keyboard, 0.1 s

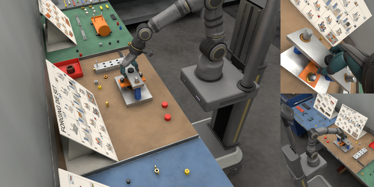R -85 720 899, 11 99 4, -93 11 -35, 38, tips 13 7 105, 20 60 105, 5 55 105. Base. Camera 825, -4 69 73, 100 5 0

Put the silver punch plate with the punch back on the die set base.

> f3 x15 thumb 0 -9 1 index 1 4 1 middle 0 4 2
